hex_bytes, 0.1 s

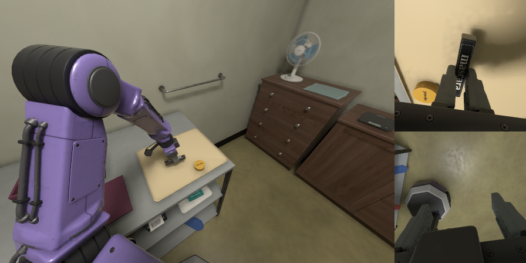R 606 293 127, 0 100 0, 92 0 -40, 94. L -112 533 423, 19 98 9, -42 0 91, 17. Base. Camera 596, 0 65 76, 100 0 0

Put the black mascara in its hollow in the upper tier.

80080080080080080000085D81970D800800800DE5800800800
